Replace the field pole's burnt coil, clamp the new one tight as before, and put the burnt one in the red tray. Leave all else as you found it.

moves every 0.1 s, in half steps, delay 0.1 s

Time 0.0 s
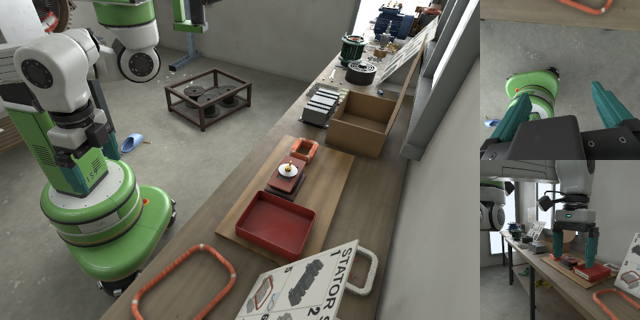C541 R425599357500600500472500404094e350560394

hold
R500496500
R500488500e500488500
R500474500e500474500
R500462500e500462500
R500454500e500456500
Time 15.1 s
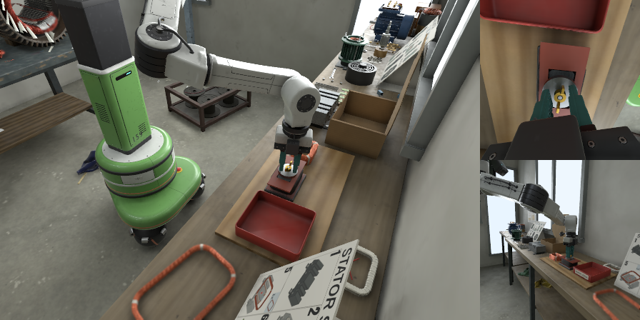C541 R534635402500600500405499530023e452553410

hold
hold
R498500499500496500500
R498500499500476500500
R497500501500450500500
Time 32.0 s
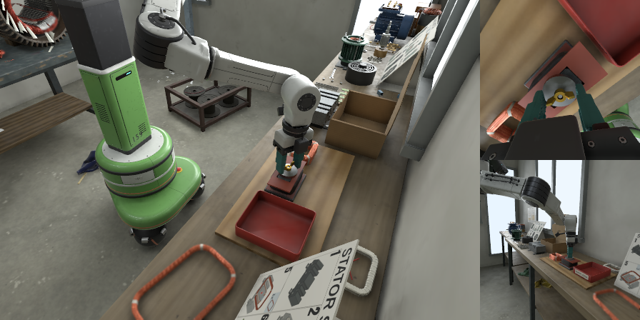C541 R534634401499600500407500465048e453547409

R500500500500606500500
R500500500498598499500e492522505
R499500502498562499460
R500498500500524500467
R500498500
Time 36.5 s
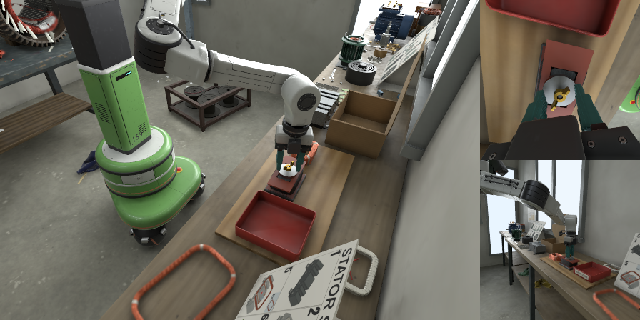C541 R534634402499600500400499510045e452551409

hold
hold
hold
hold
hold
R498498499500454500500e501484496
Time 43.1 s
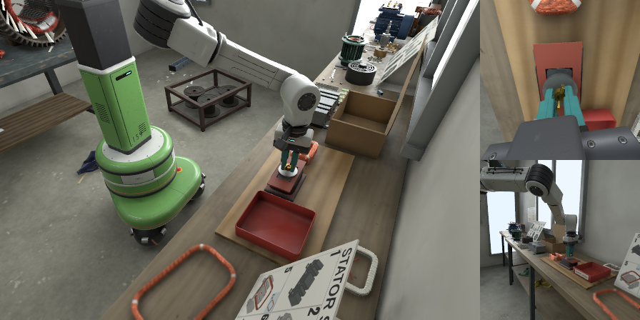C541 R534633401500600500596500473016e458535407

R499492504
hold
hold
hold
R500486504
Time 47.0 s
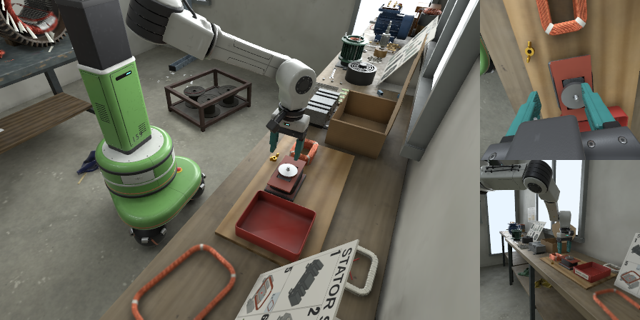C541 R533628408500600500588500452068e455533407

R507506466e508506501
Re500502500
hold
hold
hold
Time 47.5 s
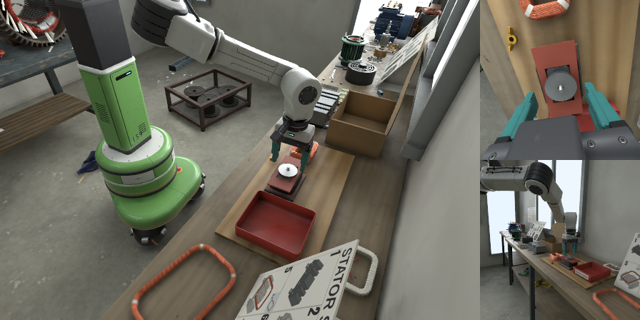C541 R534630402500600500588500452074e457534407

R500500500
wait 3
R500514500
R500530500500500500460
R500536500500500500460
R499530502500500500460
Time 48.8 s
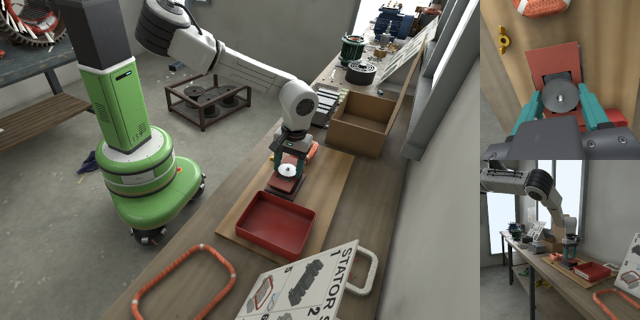C541 R534637402500600500588500452056e457540408

R500500500500500500490
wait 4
R500484500e503486499
R500468500e499474497
R500460500
R502462494
R524468466
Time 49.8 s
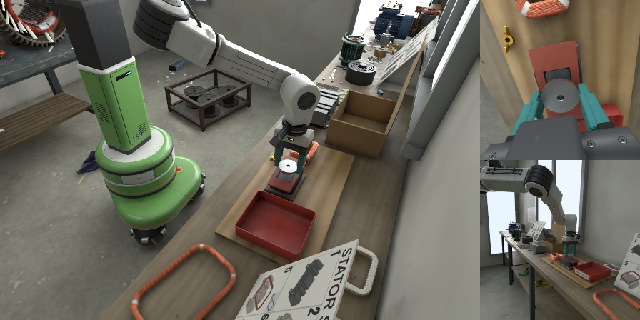C541 R534632402500600500588500452055e457536407

R545478434
R557494419e565512510
R557506419e576522514
R548536431e578544519
R539566444e575560527
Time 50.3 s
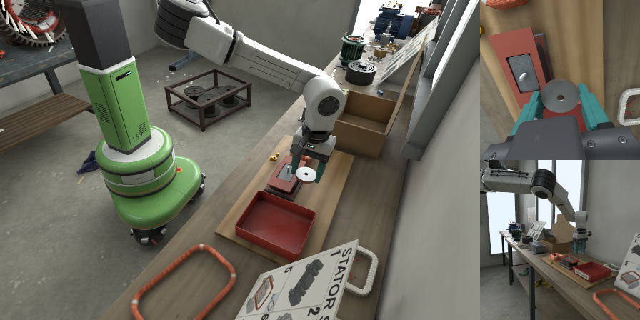C541 R545629386500600501588500452055e469537409

R524588464e563568531
R511592483e549568529
R502570494
R501538498
R500514500
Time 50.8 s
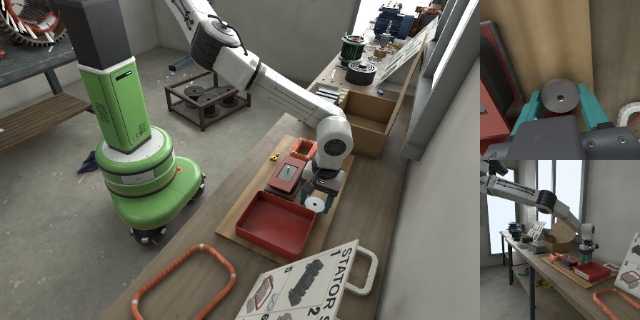C541 R551649378500600501588500452055e484553417

hold
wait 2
R500500500500500500510
R500500500500500500509
hold
hold
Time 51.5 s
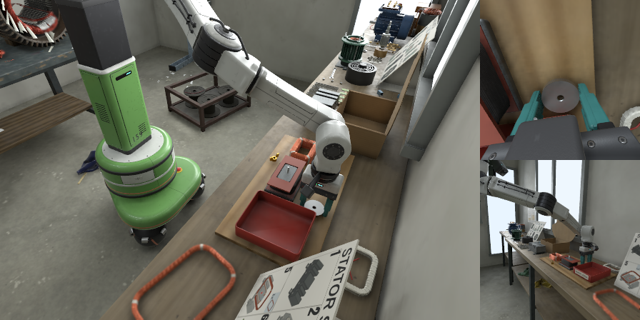C541 R551651378500600500588500452056e485555418

hold
hold
R500492500
R500478500
R497452501500500500519
R496422505e469444475
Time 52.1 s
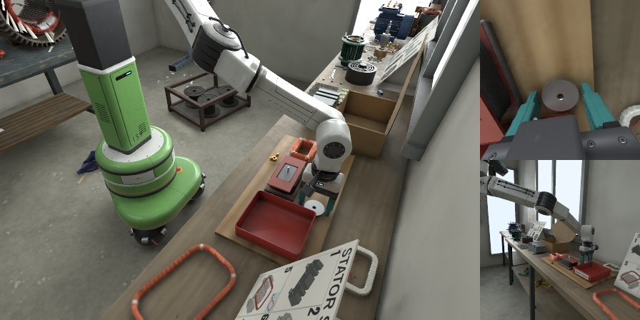C541 R552649378500600500588500452064e484554417

R487408517e456430470
R476414536e441430471
R461438558e431442473
R448470574e424462479
R442498583e426478486
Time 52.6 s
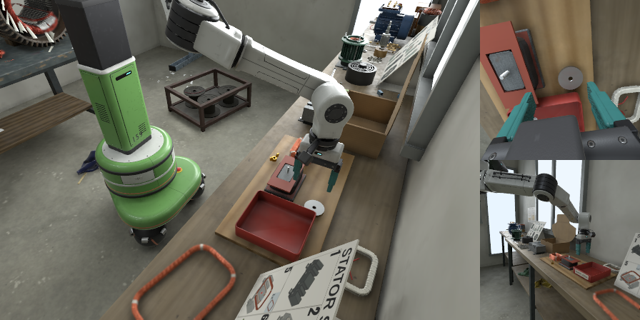C541 R547629385500600499588499452084e471537410

R442512585e437488491
R455514566e455494495
R476508534
hold
hold
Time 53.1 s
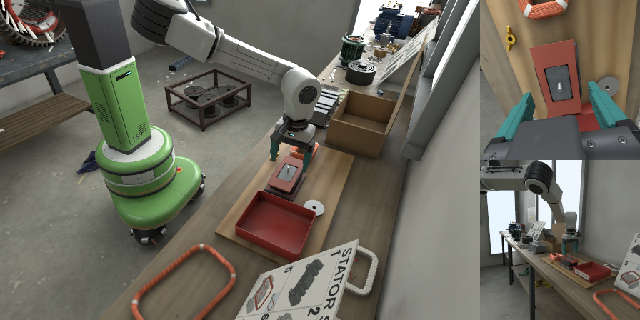C541 R534630401500600500588499452084e457534407

hold
hold
R500520500
R500538500500500500460
R500542500500500500460
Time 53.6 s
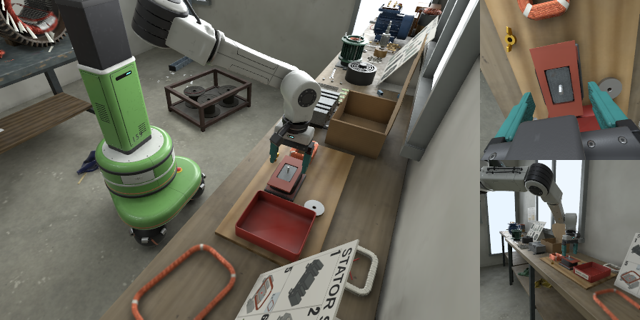C541 R534633402500600500588500452084e457535407

R500532500500500500460
R500518500
hold
R500500500500500500460
R500498500500500500460
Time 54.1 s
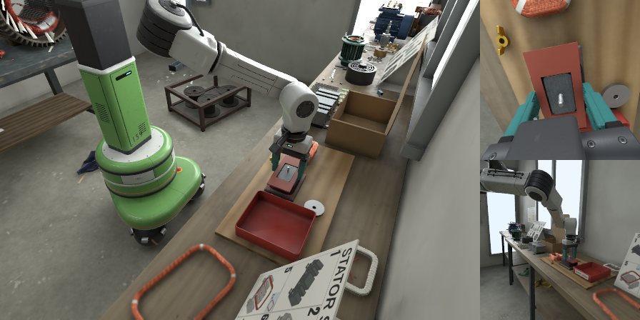C541 R534639402500600500588500452068e458540408

R500498500500500500490
R500498500500500500490
R500500500500500500490
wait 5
R498476499
R504454500e497466497
R539446500e528468500
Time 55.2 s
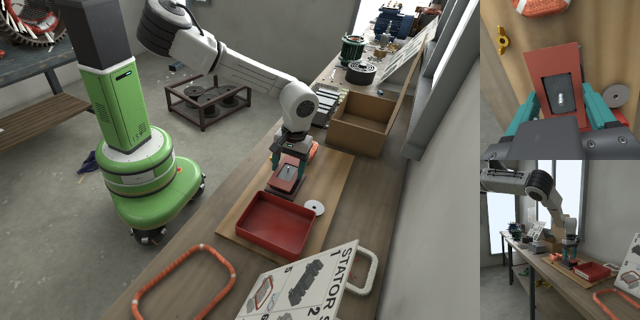C541 R534637401500600500588500452067e458539408

R575456499e566484506
R601476498e590500516
R607496496e602512524
R596530496
R574564496
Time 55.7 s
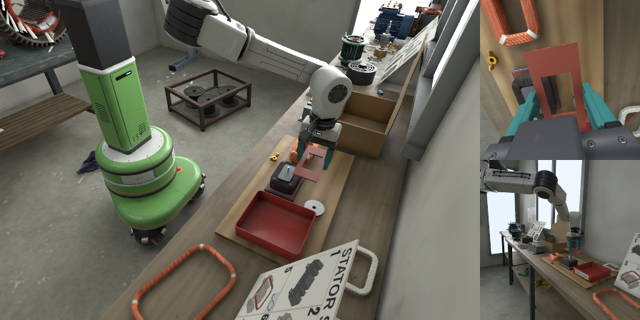C541 R554628401500600501588501452067e475536411

R546592498
R522600500
R504576500e522548521
R498542499
R496516499
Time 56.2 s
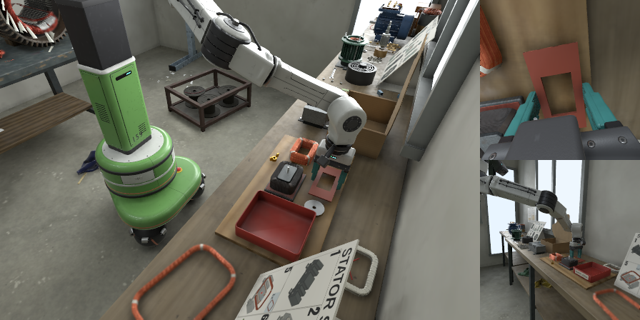C541 R565649401500600501588501452067e490552420

hold
R500500500
hold
R500500500500500500510
R500500500500500500509
hold
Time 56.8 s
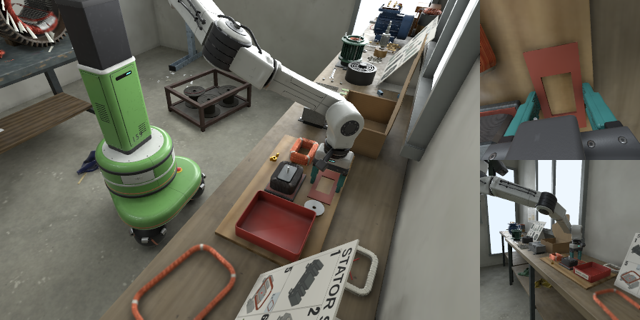C541 R565651401500600500588500452067e491553420

hold
R497498501
R499490502
R500474500500500500518
R496440499
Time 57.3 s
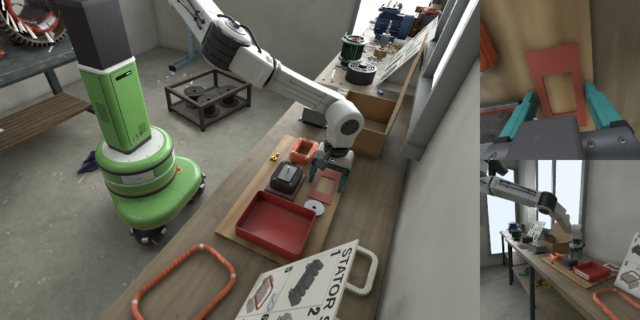C541 R565650401500600500588500452076e490553420

R487410499e470436471
R468402500
R445416503
R418450503
R400482502e401468473
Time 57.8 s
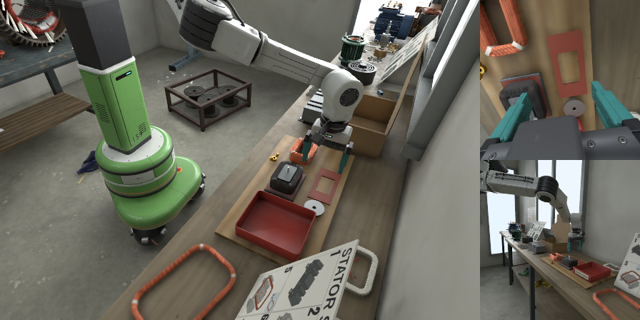C541 R556629401500600500588500452094e479539412

R392506503e401482479
R400514504e411488487
R438512504
R478504500
R497502501
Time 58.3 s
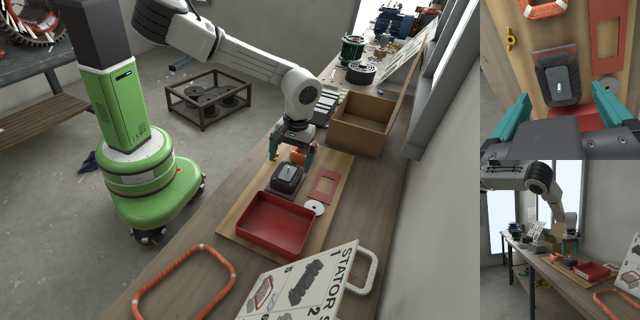C541 R535630402500600500588500452094e457534407

hold
hold
hold
R500544500
R500582500500500500460
R499578502500500500460
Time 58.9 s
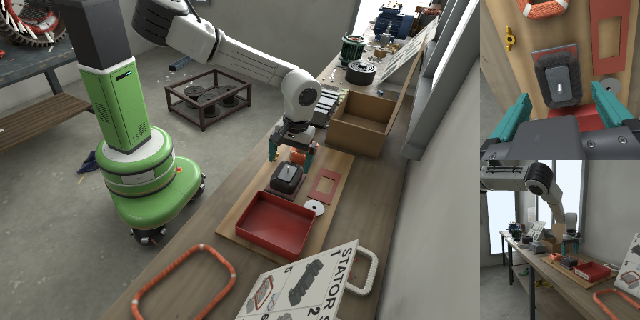C541 R534633401500600500588500452094e457536407

R500544500498500499460
R500520500e508506501
R500506500500500500460e504498500
R500500500500500500460
R500500500500500500490
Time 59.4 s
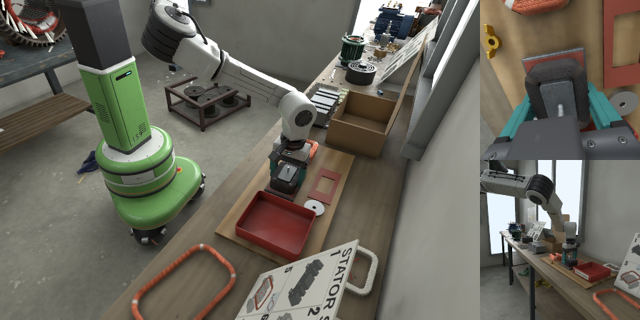C541 R534645401500600500588500452076e460544409

R500500500500500500490
R500500500500500500490
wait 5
R500470500
R500440500
R501418498
R498416495e490446494
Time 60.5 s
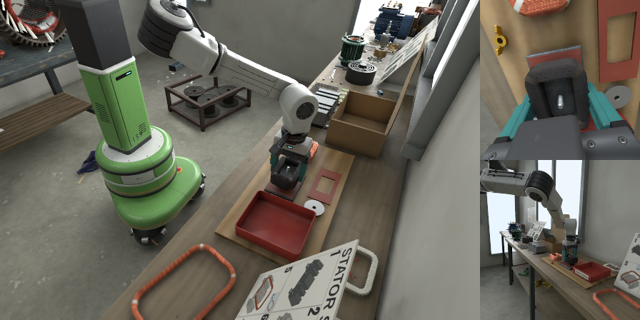C541 R534638401500600500588500452076e459541408

R490434464e484452496
R478456429e482472497
R471478409e484494498
R469486407e487500499
R468492404
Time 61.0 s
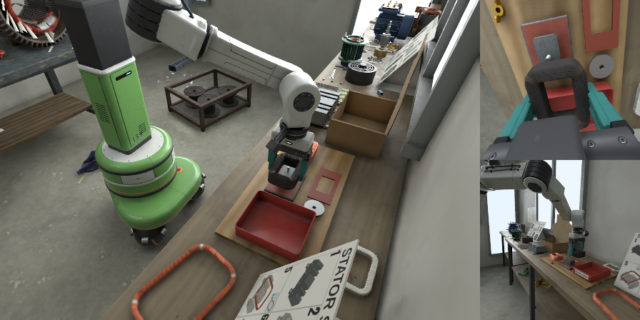C541 R530627387500600500588500452076e454533407

R468494404
R469500407e513512501
R471504414e519514501
R482502446
hold
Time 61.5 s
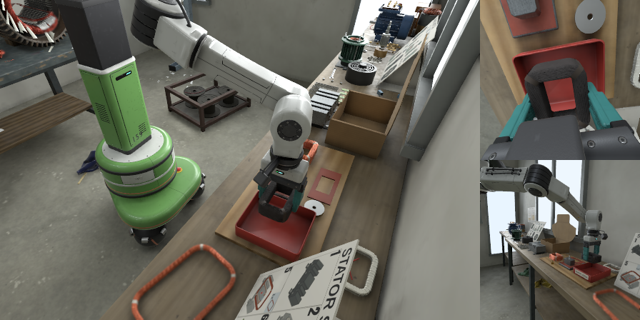C541 R522628363500600501588500452076e456536407

hold
R500492500
R500498500
R504526501
R507556503
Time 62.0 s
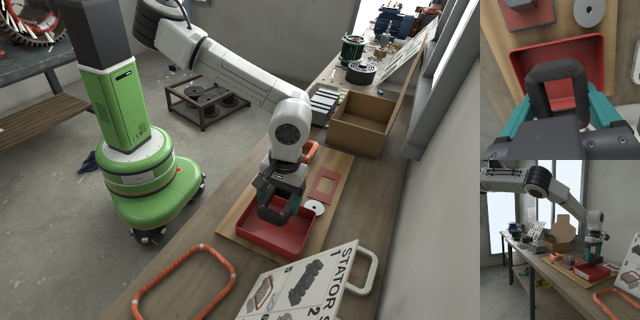C541 R522629362500600500588500452076e456537407

R506572502e527550508
R502570501e526546510
R499552502e519534507
R499530502e511522504
R500508500e506508500
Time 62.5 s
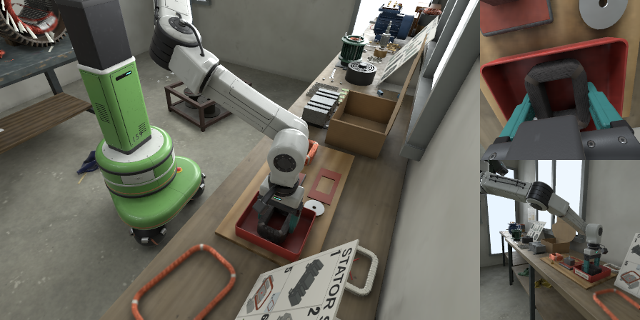C541 R523646362500600500588500452076e462549410

Re502502501
hold
hold
R500500500500500500512
hold
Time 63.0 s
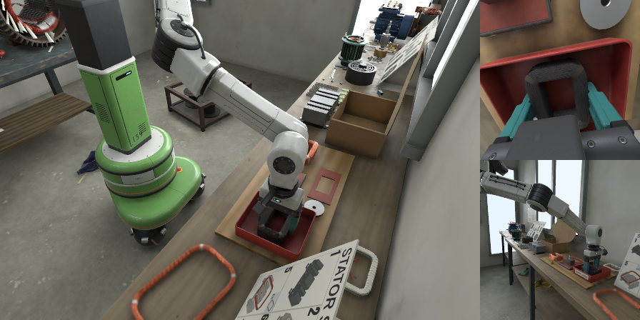C541 R523648362500600500588500452076e463551411

hold
hold
hold
hold
R499494502
